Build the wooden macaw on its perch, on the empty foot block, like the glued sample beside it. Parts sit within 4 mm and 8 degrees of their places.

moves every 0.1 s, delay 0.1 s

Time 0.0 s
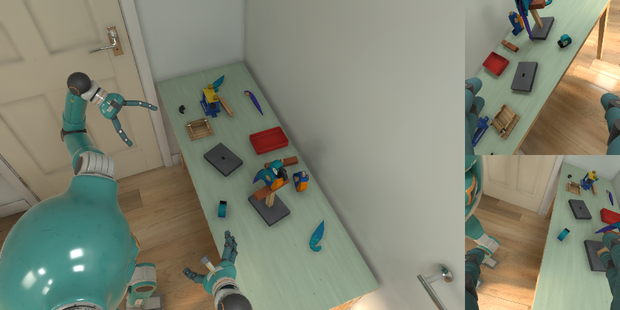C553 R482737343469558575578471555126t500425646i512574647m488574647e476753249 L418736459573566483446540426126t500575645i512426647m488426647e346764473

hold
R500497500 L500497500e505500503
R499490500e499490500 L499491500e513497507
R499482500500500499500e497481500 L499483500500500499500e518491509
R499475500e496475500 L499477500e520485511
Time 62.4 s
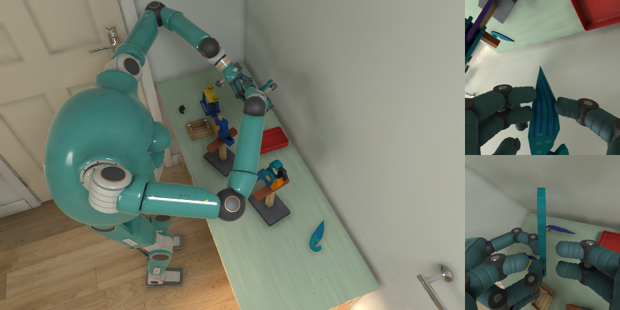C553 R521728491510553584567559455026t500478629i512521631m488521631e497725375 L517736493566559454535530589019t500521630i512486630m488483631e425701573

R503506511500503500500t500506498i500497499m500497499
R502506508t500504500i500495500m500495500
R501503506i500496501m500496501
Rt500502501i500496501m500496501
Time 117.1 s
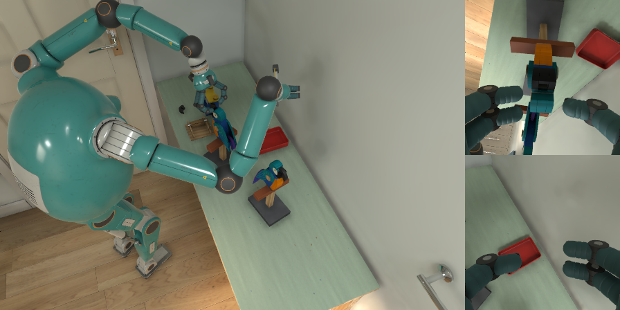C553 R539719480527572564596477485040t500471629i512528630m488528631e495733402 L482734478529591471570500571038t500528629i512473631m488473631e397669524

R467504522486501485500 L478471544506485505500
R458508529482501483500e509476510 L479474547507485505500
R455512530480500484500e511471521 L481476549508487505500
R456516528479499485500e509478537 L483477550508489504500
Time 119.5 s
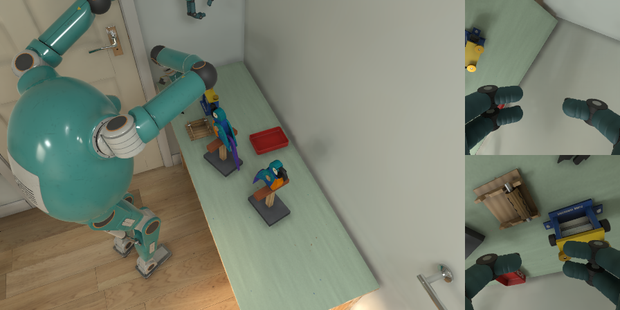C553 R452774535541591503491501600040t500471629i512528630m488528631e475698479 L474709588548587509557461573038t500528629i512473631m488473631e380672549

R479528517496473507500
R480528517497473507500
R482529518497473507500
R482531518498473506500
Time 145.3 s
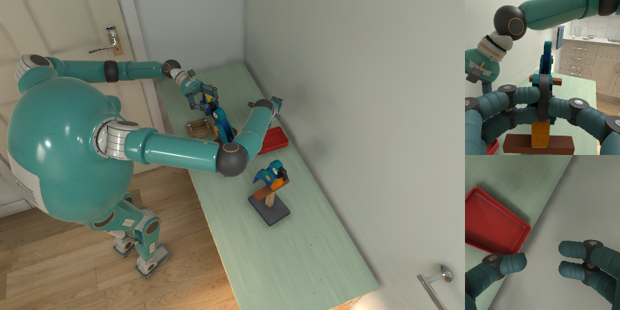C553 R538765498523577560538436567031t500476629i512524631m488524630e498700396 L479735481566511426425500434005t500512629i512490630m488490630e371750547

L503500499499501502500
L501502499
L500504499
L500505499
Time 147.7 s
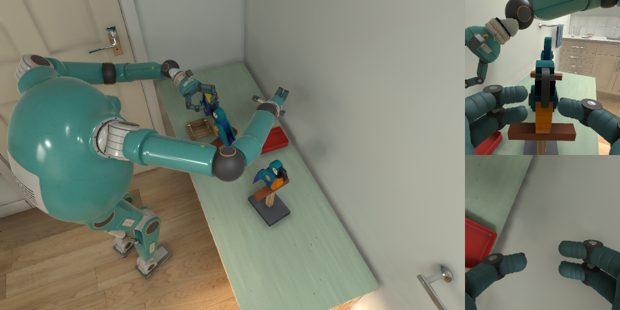C553 R543750501527555579541419542031t500476629i512524631m488524630e496698391 L476739486566510426425505434031t500525629i512477630m488477631e367753547

R509469492517502497500 L505500511510497478500
R507475491513502497500 L503498511511497477500
R505479491510501498500 L499497510509497481500e497525471
R504480490509500498500 L495494507506498488500e502533450
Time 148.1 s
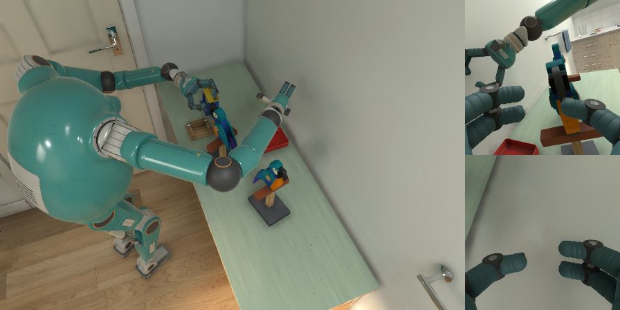C553 R547736498532534589538410520031t500476629i512524631m488524630e493699383 L478738492571498430436539434035t500527629i512475630m488475631e365761542

R504479485509499498500 L489495508501499499500e500523465
R504477481510498497500 L484494509496501509500
R504472475509498496500 L483492508492502516500
R503469469508497496500e486522479 L485491505490503520500
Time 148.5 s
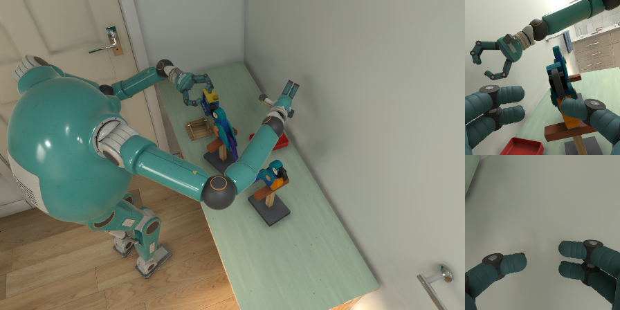C553 R548726491531520593535407508031t500476629i512524631m488524630e489709376 L473735496571499430435536433035t500527629i512475630m488475631e363769530

R501467461506494495500 L487492501489503522500
R500467454503492495500 L487493500489503522500
R498468449500490495500 L483493498492503517500
R495470448497489496500 L477491496496502508500
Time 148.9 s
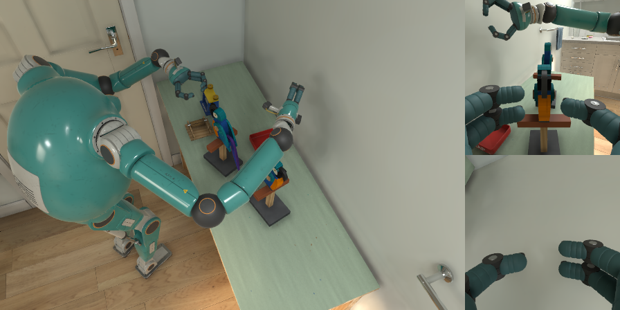C553 R548712472523512597527404505031t500476629i512524631m488524630e483717366 L466732496566510426425503434035t500527629i512475630m488475631e362764539

R492473447496490497500e489493485 L480492496
R490475447496492498500 L491496498
R488478447497495499500 L499499499500500500500
R487481446
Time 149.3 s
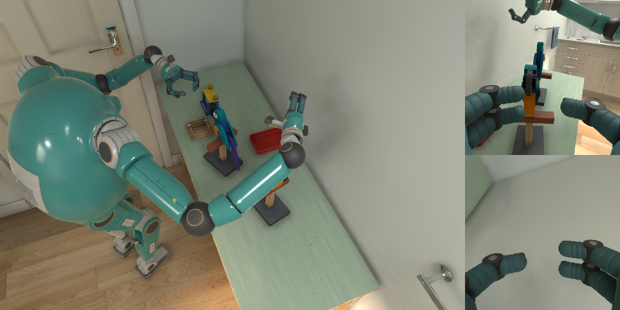C553 R544699446510517598521403514031t500476629i512524631m488524630e475717357 L460730495565512425424499435035t500527629i512475630m488475631e359764542

R486486452e484503484
R487489461e485501486
R491493476
R497498491
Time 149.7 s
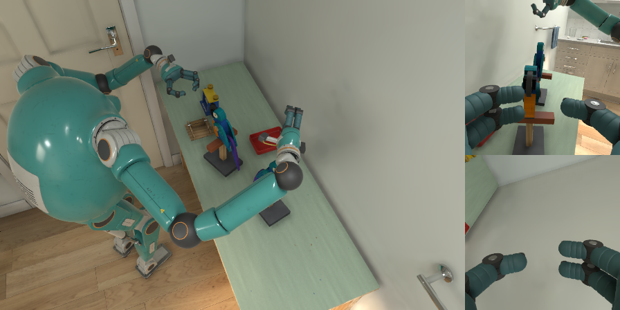C553 R539694429510517598521403515031t500476629i512524631m488524630e469718352 L460729495565512425424499435035t500527629i512475630m488475631e358764542

R500500499
L500500500
hold
hold
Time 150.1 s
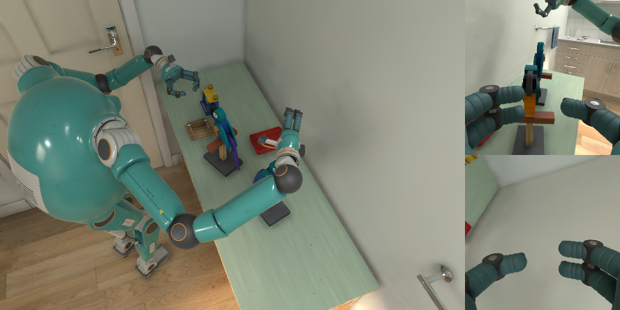C553 R538694428510517598521403515031t500476629i512524631m488524630e469718351 L460730495565512425424499435035t500527629i512475630m488475631e358764541

hold
hold
hold
hold
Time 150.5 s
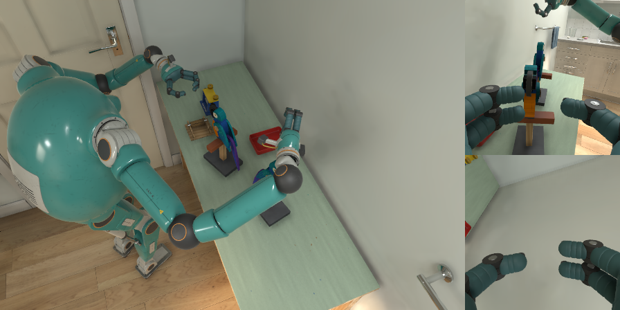C553 R538694428510517598521403515031t500476629i512524631m488524630e469718351 L460730495565512425424499435035t500527629i512475630m488475631e358764541

hold
hold
hold
hold
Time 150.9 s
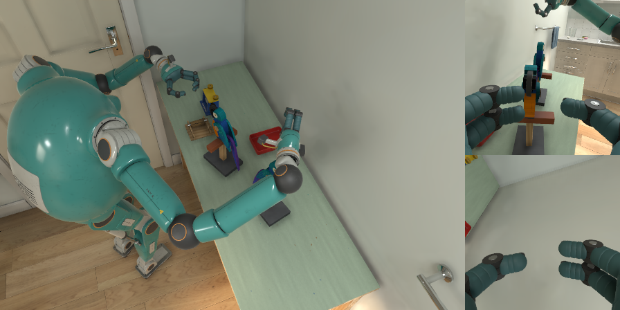C553 R538694428510517598521403515031t500476629i512524631m488524630e469718351 L460730495565512425424499435035t500527629i512475630m488475631e358764541

done
